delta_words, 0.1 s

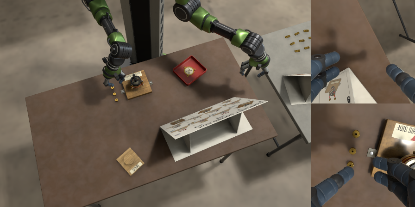R -217 1224 653, 0 100 0, 80 0 60, 26, tips 0 -21 145, 12 21 146, -12 22 146. L 476 1196 687, 0 100 0, 96 0 -26, 64, tips 0 41 145, 12 -40 147, -12 -41 147. Base. Camera 1341, -1 92 40, 100 1 0

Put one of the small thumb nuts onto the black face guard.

R left 25 down 21 near 8 ccw 2 close 2t500499500i500500501m500501500 L right 0 open 1t500500500i500500500m500500500 B500500500
